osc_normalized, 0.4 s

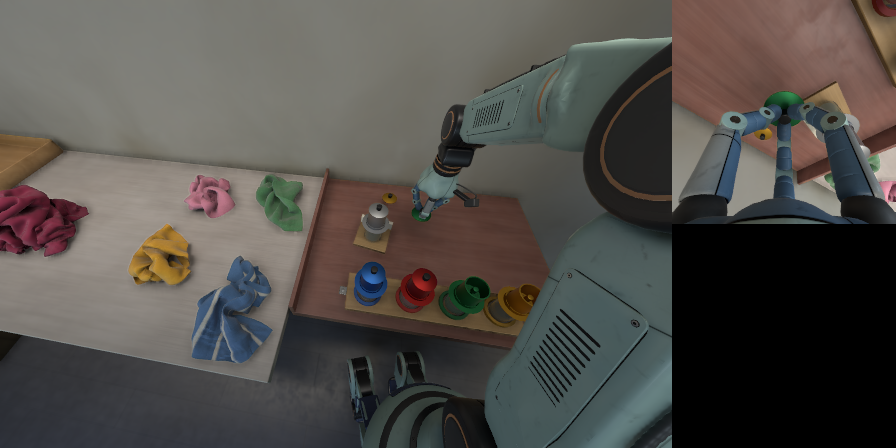R 434 -82 946, 4 0 -100, -1 100 0, 10, tips 0 -12 147, 11 7 147, -13 7 146. Base. Camera 51 203 1426, 59 -6 -80, -10 -100 0

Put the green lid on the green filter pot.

[-0.525, -0.137, 0.177, 0.000, 0.000, 0.000, 1.00, 0.000, 0.000, 0.000, 0.000, 0.000, 0.000, 0.000, 0.000, 0.000, 0.000, 0.000, 0.000]
